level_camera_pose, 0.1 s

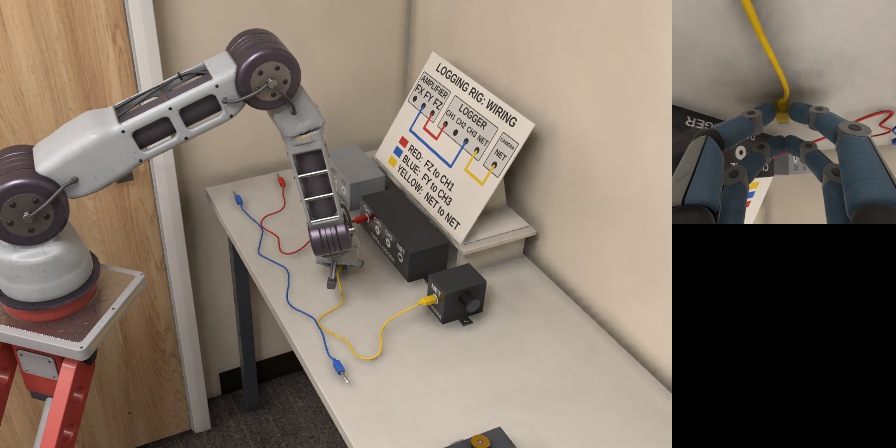R 11 1060 1392, 9 73 68, -99 1 13, 10, tips 19 -14 146, 18 12 145, -18 5 146, -18 -4 146. Base. Camera 1098, 0 57 82, 100 0 0
R503765598509573568401501513010t500500500i500500500m500500500r500500500 B500500500

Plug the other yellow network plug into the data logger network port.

R505758597522572565405500532000t500519491i500473486m500472482r500529482
